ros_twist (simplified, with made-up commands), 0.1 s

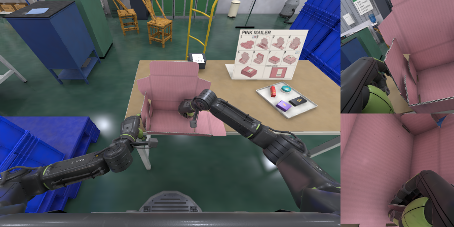R 528 -97 817, 21 -29 -93, 46 87 -17, 1, tips 15 38 124, 20 52 122, 4 55 124, -12 56 121, -27 55 109. L 414 123 888, 44 -18 -88, -89 -21 -40, 55, tips 15 1 124, 15 -96 125, 6 -44 74, -10 -40 66, -21 -39 60. Base. Head 0 52. Camera 95 2 1394, 62 0 -79, 0 -100 0

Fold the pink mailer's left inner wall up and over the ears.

right_twist: {linear: {x: 0.000, y: 0.000, z: 0.000}, angular: {x: 0.00, y: 0.00, z: 0.00}}
right_gripper: {position: 0.000}
right_thumb: {thumb_x: 0.000, thumb_y: 0.000, thumb_z: 0.000}
right_index: {index_x: 0.000, index_y: 0.000, index_z: 0.000}
right_middle: {middle_x: 0.000, middle_y: 0.000, middle_z: 0.000}
right_ring: {ring_x: 0.000, ring_y: 0.000, ring_z: 0.000}
right_little: {little_x: 0.000, little_y: 0.000, little_z: 0.000}
left_twist: {linear: {x: 0.003, y: -0.068, z: -0.005}, angular: {x: 0.26, y: 0.10, z: 0.49}}
left_gripper: {position: 0.055}
left_thumb: {thumb_x: 0.000, thumb_y: 0.000, thumb_z: 0.000}
left_index: {index_x: 0.000, index_y: 0.000, index_z: 0.000}
left_middle: {middle_x: 0.000, middle_y: 0.000, middle_z: 0.000}
left_ring: {ring_x: 0.000, ring_y: 0.000, ring_z: 0.000}
left_little: {little_x: 0.000, little_y: 0.000, little_z: 0.000}
cmd_vel: {linear: {x: 0.000, y: 0.000}, angular: {z: 0.00}}
head: {pan: 0.00, tilt: 0.00}
